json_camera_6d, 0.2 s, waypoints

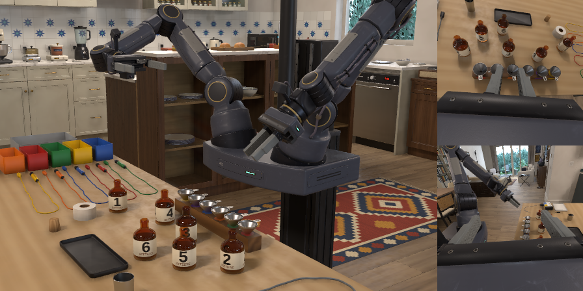R -209 -228 1542, 72 23 -65, -69 17 -71, 110. L 82 17 1260, -71 70 -13, -47 -32 83, 26. Camera 499, 1 -97 -22
{"right": {"position": [-0.209, -0.228, 1.542], "rotation": [0.049, -0.959, -0.280, -0.688, 0.171, -0.706], "gripper": 0.110}, "left": {"position": [0.082, 0.017, 1.260], "rotation": [-0.535, -0.644, -0.547, -0.465, -0.316, 0.827], "gripper": 0.026}}

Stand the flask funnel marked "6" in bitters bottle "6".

{"right": {"position": [-0.209, -0.228, 1.542], "rotation": [0.050, -0.959, -0.279, -0.687, 0.170, -0.706], "gripper": 0.110}, "left": {"position": [0.070, 0.028, 1.270], "rotation": [-0.565, -0.606, -0.561, -0.510, -0.278, 0.814], "gripper": 0.026}}
